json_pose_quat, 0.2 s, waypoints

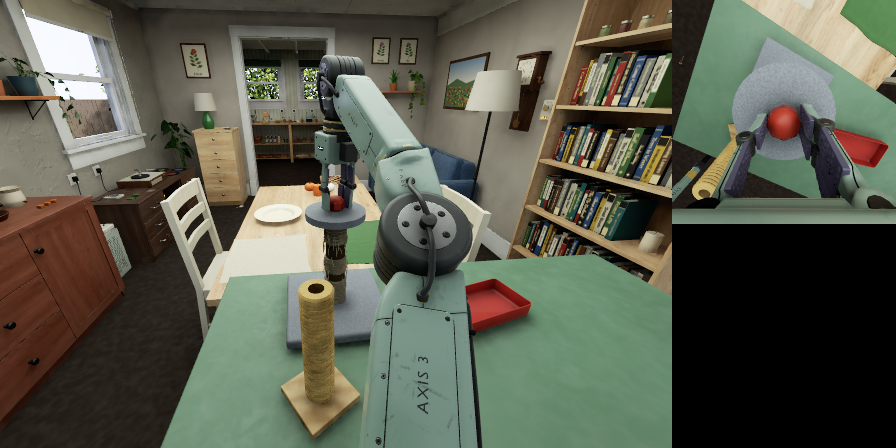R 820 134 311, 5 5 -100, 73 -68 0, 40. Base. Camera 247 18 523, 89 18 -42, 20 -98 0
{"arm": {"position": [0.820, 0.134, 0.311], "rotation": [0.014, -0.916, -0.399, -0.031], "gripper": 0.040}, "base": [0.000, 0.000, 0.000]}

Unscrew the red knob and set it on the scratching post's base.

{"arm": {"position": [0.820, 0.135, 0.310], "rotation": [0.002, -0.793, -0.608, -0.036], "gripper": 0.032}}
